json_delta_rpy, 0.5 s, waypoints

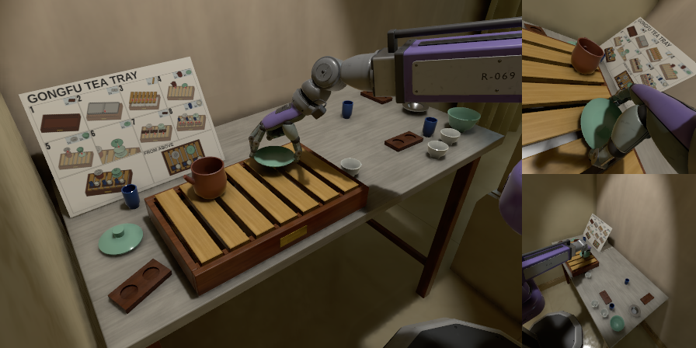R 603 228 101, -2 7 -100, 79 61 3, 91, tips 14 -4 122, 24 102 120, 6 103 123, -8 28 65, -17 31 56. Base. Camera 55 735 575, 62 -53 -58, -66 -75 -3

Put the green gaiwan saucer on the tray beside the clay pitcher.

{"arm": {"position": {"x": 1.4, "y": -0.6, "z": -4.4}, "rotation": {"roll": -1.7, "pitch": -0.6, "yaw": 0.0}, "grip": 0.82, "thumb": {"thumb_x": 1.0, "thumb_y": 16.0, "thumb_z": 1.0}, "index": {"index_x": -2.0, "index_y": -7.0, "index_z": 2.0}, "middle": {"middle_x": 1.0, "middle_y": -10.0, "middle_z": 1.0}, "ring": {"ring_x": -0.1, "ring_y": 0.2, "ring_z": -1.2}, "little": {"little_x": 0.4, "little_y": 0.1, "little_z": 0.8}}}
